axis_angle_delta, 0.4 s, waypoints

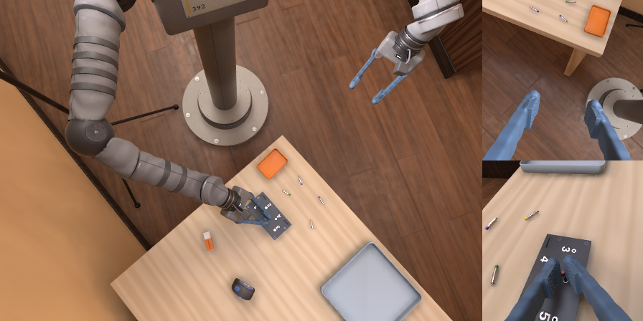R 701 -47 43, 56 55 -61, 70 -71 0, 5. L 441 328 246, 24 -34 -91, -82 -57 0, 60. Camera 637 -111 1053, -14 5 -99, 32 95 0

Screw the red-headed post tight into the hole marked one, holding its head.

right position: 0.0 0.1 0.0; rotation: 0.01 0.01 -1.00 37.6; gripper: 0.0
left position: 0.0 0.0 0.0
